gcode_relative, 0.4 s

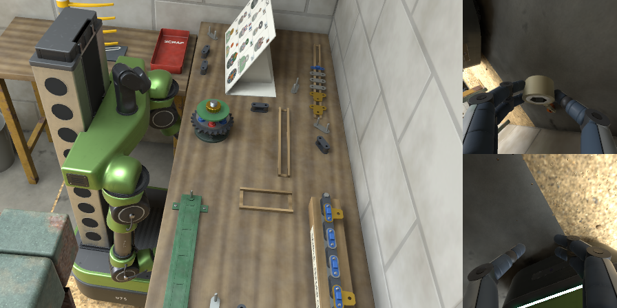R 374 -29 193, 0 0 -100, -38 -92 0, 45, tips 0 -32 146, 12 30 146, -12 31 147. L 556 338 115, -26 -58 -77, 63 50 -59, 40, tips 0 28 145, 12 -30 146, -12 -29 146. Base. Camera 416 -1056 1894, -2 69 -72, 99 12 8

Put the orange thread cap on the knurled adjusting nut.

T1 G91 G1 X0.0 Y0.0 Z0.0 A0.0 B0.0 C0.0 S45.6
T2 G91 G1 X-17.3 Y-33.6 Z-4.5 A-3.4 B1.9 C-2.0 S25.3
